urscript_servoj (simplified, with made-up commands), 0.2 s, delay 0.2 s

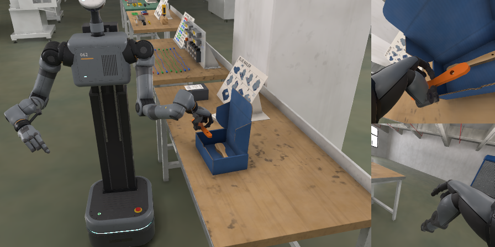R joints -13 27 3 128 58 -52 -5, 509 -223 145, 27 49 -83, 88 23 42, 52, tips 17 -1 124, 28 93 125, 6 44 75, -13 40 67. L joints 16 -4 27 102 -56 -115 70, 374 473 123, -16 -2 -99, 46 -89 -6, 7, tips 17 -29 108, 25 -59 110, 6 -45 63, -14 -43 56. Torso joints 693. Base. Camera 1793 211 907, -88 11 -46, 13 99 -1
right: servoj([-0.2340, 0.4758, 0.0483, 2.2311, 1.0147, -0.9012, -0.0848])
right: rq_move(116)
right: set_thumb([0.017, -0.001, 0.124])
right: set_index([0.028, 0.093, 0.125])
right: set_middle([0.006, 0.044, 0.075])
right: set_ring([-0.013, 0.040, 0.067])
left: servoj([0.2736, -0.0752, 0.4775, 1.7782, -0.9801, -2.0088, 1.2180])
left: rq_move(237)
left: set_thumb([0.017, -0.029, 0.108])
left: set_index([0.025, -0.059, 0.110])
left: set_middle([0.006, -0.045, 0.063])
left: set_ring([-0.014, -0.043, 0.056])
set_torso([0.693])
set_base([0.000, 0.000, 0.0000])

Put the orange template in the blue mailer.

right: servoj([-0.2388, 0.4754, 0.0500, 2.2364, 1.0151, -0.9003, -0.0856])
right: rq_move(115)
right: set_index([0.028, 0.094, 0.125])
right: set_middle([0.006, 0.044, 0.074])
left: servoj([0.2708, -0.0764, 0.4773, 1.7851, -0.9803, -2.0092, 1.2154])
left: rq_move(255)
left: set_thumb([0.019, -0.039, 0.103])
left: set_index([0.024, -0.047, 0.103])
left: set_ring([-0.013, -0.042, 0.057])
set_base([0.066, 0.000, 0.0002])
